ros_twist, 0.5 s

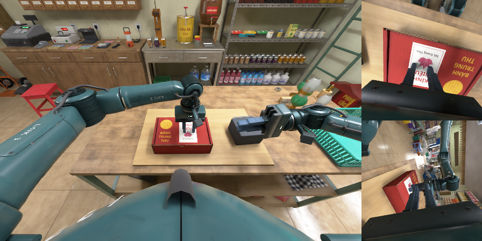R 379 -198 209, 0 98 -21, 0 21 98, 15. L 456 -35 98, 1 -2 -100, -2 100 -2, 28. Base. Head 0 46. Camera 109 0 516, 69 0 -72, 0 -100 0

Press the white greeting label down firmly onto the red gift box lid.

right_twist: {linear: {x: 0.000, y: 0.000, z: 0.000}, angular: {x: 0.00, y: 0.00, z: 0.00}}
right_gripper: {position: 0.015}
left_twist: {linear: {x: -0.030, y: 0.000, z: 0.019}, angular: {x: 0.00, y: 0.00, z: 0.00}}
left_gripper: {position: 0.028}
cmd_vel: {linear: {x: 0.000, y: 0.000}, angular: {z: 0.000}}
head: {pan: 0.00, tilt: 0.00}
